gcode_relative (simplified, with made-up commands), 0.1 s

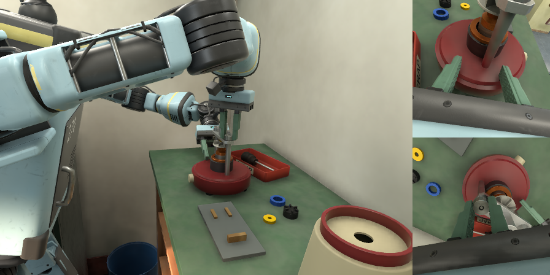R 481 -11 171, 0 0 -100, -78 62 0, 22. L 487 104 66, -7 -89 -45, -100 8 0, 59. Base. Camera 221 -726 399, 25 92 -30, 97 -25 3

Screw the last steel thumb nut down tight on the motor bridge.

T1 G91 G1 X-0.4 Y0.1 Z-0.1 A0.1 B0.1 C-11.4 S0.0
